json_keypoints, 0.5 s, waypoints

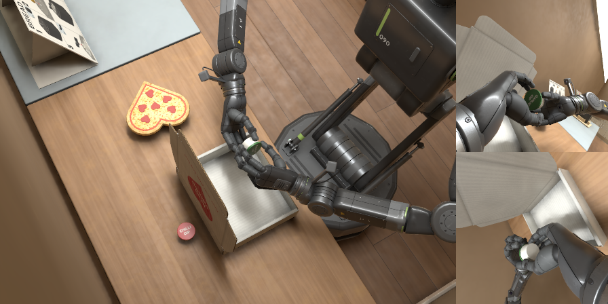R 498 -49 198, 6 99 15, 57 9 -81, 36, tips 15 21 124, 21 71 125, 4 72 125, -12 66 121, -28 80 109. L 498 -35 198, -6 -99 -15, -89 12 -44, 64, tips 15 -7 124, 24 -85 125, 6 -86 125, -10 -40 66, -21 -39 60. Base. Camera 968 343 1464, -30 -29 -91, -80 60 7
{"right": {"points": [491.6, -167.4, 180.2, 482.1, -51.4, 220.5, 514.4, -46.4, 174.9], "thumb": [15.2, 20.7, 124.3], "index": [21.1, 71.4, 125.4], "middle": [4.3, 72.1, 125.4], "ring": [-12.0, 66.0, 121.1], "little": [-27.7, 79.8, 109.1]}, "left": {"points": [505.2, 83.4, 216.1, 460.4, -29.9, 180.1, 534.9, -40.2, 216.8], "thumb": [15.0, -6.7, 124.0], "index": [23.6, -84.5, 125.1], "middle": [6.3, -86.2, 124.8], "ring": [-9.9, -40.3, 65.8], "little": [-21.5, -39.2, 59.8]}, "base": [0.0, 0.0, 0.000]}

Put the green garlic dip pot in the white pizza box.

{"right": {"points": [491.7, -167.4, 180.5, 486.8, -50.6, 214.4, 510.1, -47.1, 181.3], "thumb": [16.0, 35.1, 121.3], "index": [20.6, 62.7, 123.5], "middle": [3.9, 65.5, 123.8], "ring": [-12.1, 66.8, 121.2], "little": [-27.6, 79.6, 109.1]}, "left": {"points": [505.1, 84.0, 216.4, 468.6, -30.6, 184.4, 527.1, -38.5, 213.2], "thumb": [15.0, -16.0, 124.0], "index": [23.6, -74.6, 125.2], "middle": [6.4, -76.5, 124.9], "little": [-21.1, -39.2, 59.3]}}
